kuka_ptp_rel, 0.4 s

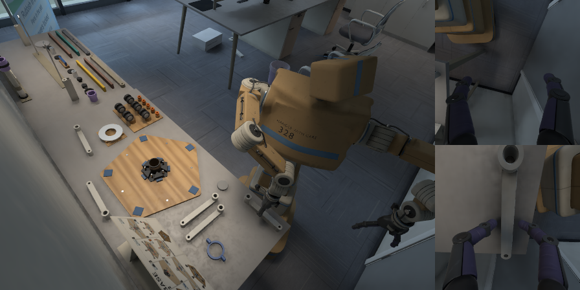R joints 97 -13 -118 85 -61 8 28, 332 -11 41, 0 0 -100, -94 34 0, 37, tips 0 -27 146, 0 27 147. L joints 131 66 -124 125 -83 14 56, 300 404 183, 0 0 -100, 0 100 0, 126, tips 0 75 146, 0 -74 147. Torso joints 501. Base. Camera 895 -87 1067, -61 -22 -76, -43 90 9

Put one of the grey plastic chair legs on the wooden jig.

R: PTP_REL {A1 -3.40, A2 -0.85, A3 -2.33, A4 -2.84, A5 1.65, A6 -1.72, A7 -1.53}
R: GRIP(23.4)
R: SET_thumb({thumb_x 0.0, thumb_y 7.7, thumb_z 0.0})
R: SET_index({index_x 0.0, index_y -6.9, index_z 0.0})
